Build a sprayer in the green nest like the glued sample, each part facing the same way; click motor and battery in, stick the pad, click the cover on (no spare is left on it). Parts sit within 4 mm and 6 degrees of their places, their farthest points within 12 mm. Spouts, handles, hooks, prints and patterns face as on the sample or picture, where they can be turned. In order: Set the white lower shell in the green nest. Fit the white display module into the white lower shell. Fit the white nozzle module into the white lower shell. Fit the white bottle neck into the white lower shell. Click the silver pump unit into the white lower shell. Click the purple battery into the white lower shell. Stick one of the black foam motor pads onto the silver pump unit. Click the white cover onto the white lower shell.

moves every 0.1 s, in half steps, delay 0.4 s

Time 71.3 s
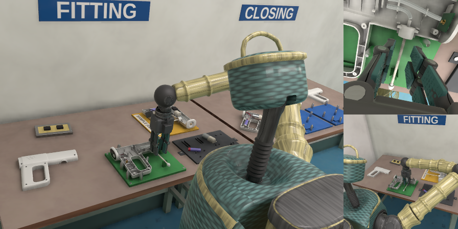C527 R509680545499600499590501544038e624599571

R559500550501580498500e565500484
R561500551501582498500e566502482
R561500551500582500500e565502480
R559500550500580500500e560504479
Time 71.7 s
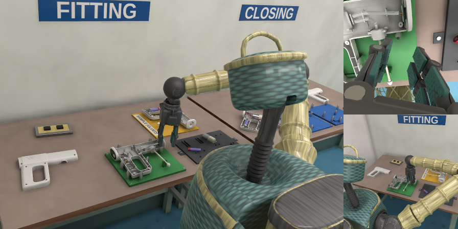C527 R518678553499600499600501501038e637598568

R559500550501580498500e558506480
R559500550501582498500e555506481
R559500550501582498500e553508480
R559498550501582498500e550510480
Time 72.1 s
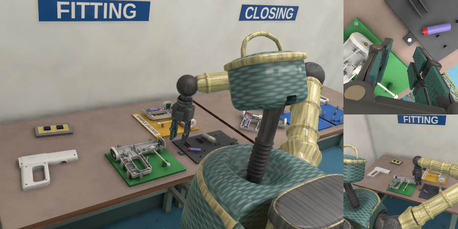C527 R532678564498600500582501443038e651599564

R558498547499580497500e550512480
R559500550499580497500e548512481
R559500550501580498500e546512480
R559500550501580498500e544512479
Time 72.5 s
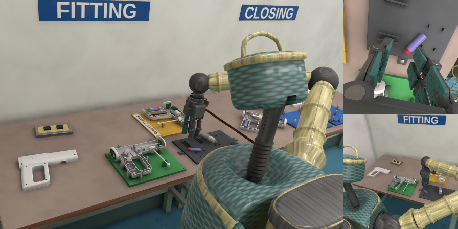C527 R546678576499600500528500404038e663601560

R557500549501580498500e541514480
R551502543501572498500
R542504536501562498500
R527510522501544498500
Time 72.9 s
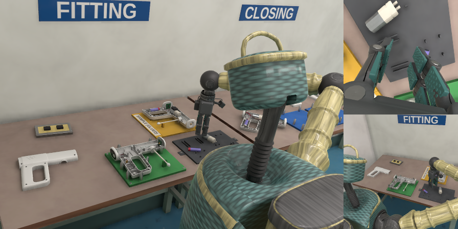C527 R559678587500600500469499405038e673604556

R511514509500528500500
R502512501
R500504500501504498500
R498500499501500498500
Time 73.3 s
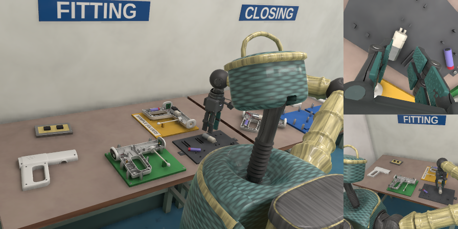C527 R567680594500600500433500425038e679606553

hold
R498502499500500500504
R496514502
R494528506e494512510
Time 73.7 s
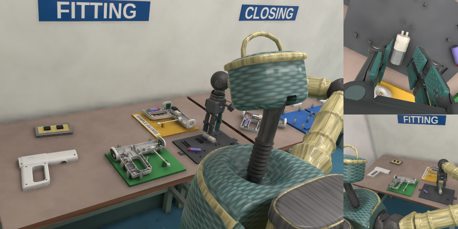C527 R567681594500600500431500428038e679606553

R495536504
R499536502
R498528499
R498520499
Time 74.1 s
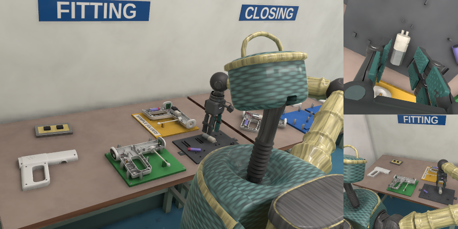C527 R567684595500600500431500428042e678607554

hold
hold
hold
R499500497
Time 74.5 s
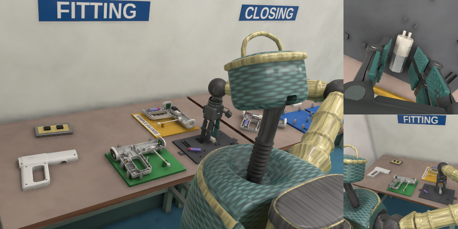C527 R566691595500600500431500428042e677609555

hold
R499500497
hold
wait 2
R498500499502500501481
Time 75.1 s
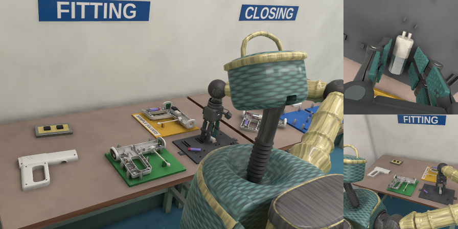C527 R567691595500600500431500428042e677609555

hold
hold
hold
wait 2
R499498497500500500496
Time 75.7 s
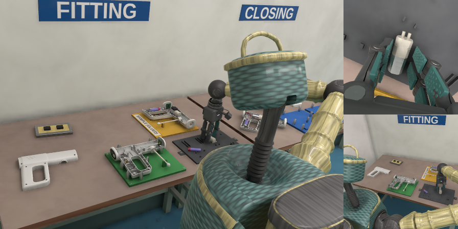C527 R566691595500600500431500428026e678609555

hold
R500496500
R500496500
hold
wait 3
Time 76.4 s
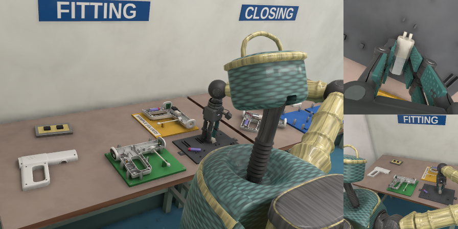C527 R566691595500600500431500428027e678609555

R498478499500498500500
R498454499500496500500
R493432496500494500500e500484493
R484424488501490498500e491476495
R458442476500480500500e470466504
R436466463498472499500e451462513
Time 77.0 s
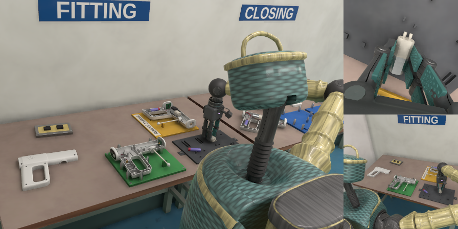C527 R566686595499600500432500427027e678608554

R419486456498466499500e435464520
R409494450500460500500e426466524
R408498447500460500500e423468525
R406500446499460502500e420470523
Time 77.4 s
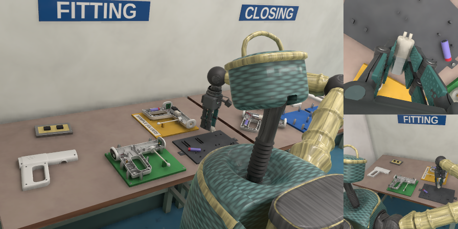C527 R558674590500600500442500418027e673601555

R408500447499460502500e418474522
R407500449499460502500e416478521
R407498449499460502500e414480517
R405500448499458502500e410484515
